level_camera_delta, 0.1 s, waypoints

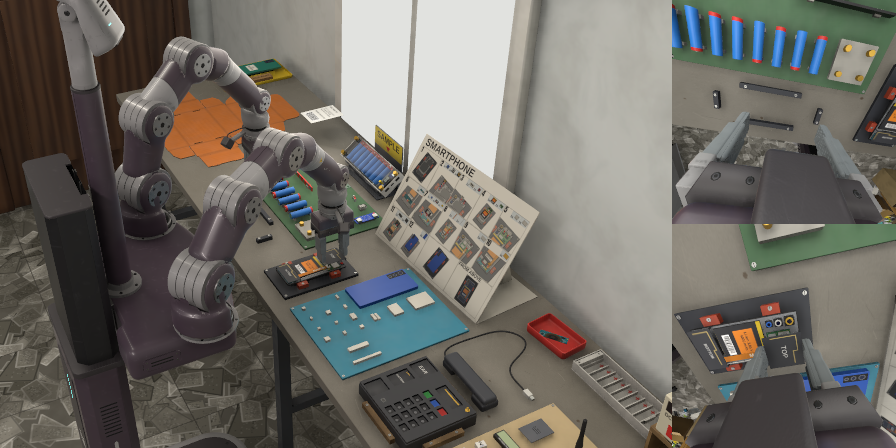R -5 1305 1730, 0 100 -1, 88 0 47, 51. L -200 1220 1952, 0 100 0, 46 0 -89, 94. Base. Camera 1354, 0 58 82, 100 0 0

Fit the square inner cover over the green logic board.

R498504501501501501490 L500500500500500500500 B499501500
